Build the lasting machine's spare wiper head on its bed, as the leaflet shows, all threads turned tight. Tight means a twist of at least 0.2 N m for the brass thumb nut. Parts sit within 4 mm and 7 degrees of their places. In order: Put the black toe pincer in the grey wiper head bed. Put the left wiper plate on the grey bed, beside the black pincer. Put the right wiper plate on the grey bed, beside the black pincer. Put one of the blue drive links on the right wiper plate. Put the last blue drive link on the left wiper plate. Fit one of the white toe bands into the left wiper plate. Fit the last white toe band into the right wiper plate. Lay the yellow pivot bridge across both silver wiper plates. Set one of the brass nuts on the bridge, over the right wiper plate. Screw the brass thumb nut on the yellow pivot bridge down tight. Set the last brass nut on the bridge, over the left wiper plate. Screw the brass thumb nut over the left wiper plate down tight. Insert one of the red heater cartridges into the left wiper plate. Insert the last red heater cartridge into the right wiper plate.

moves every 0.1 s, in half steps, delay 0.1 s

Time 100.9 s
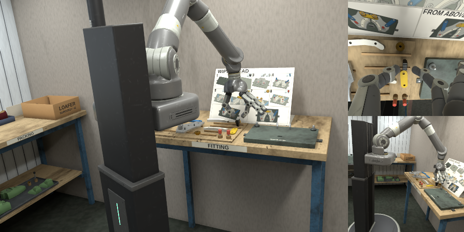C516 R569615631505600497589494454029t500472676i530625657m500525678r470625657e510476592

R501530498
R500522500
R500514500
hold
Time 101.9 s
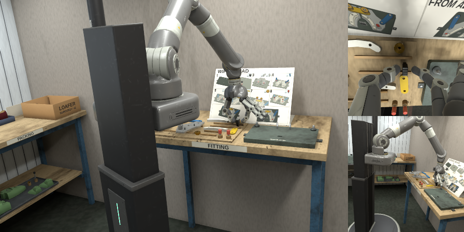C516 R569621631505600497588494453024t500475676i530625657m500522678r470625657e511479593

Rt500505500m500495500
Rt500505500m500495500
Rt500505500m500495500
Rt500505500m500495500
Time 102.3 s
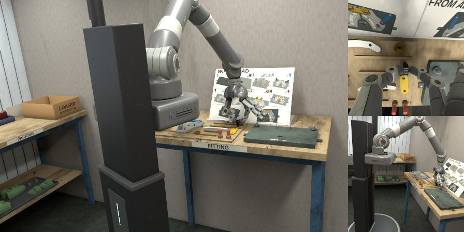C516 R569621631505600497588494453013t500481676i530625657m500517678r470625657e511479593

Rt500501499m500498499
Rt500506497i500496503m500490495r500496504
Rt500511495i500493506m500482492r500493506
Rt500514494i500493506m500479491r500493506
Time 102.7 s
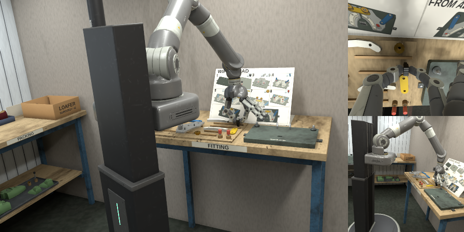C516 R569621631505600497588494453009t500482675i530621660m500515677r470622659e511479593

Ri500492506r500492506
R500492500i500492506r500492506
R501482498i500492506r500492506
R503468495500498500500i500492505r500492505
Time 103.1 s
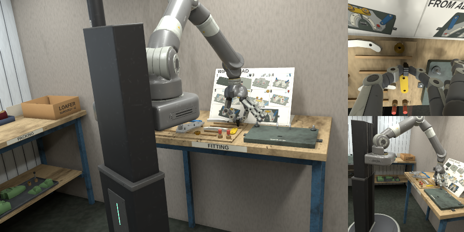C516 R569619631505600497588494453008t500483675i530612667m500514677r470612667e511478593

R508456488500492500500i500492505r500492505
R522460466500476500500i500492505r500492505
R537472445500456500500i500492505r500492505
R545486434502444501500
